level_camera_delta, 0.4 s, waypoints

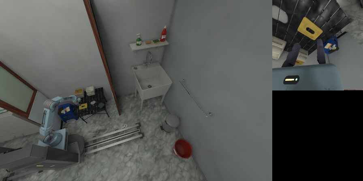R -891 1416 777, 0 100 0, -36 0 -93, 51. Base. Camera 2057, 0 80 60, 100 0 0

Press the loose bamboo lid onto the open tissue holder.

R496553507501465500497
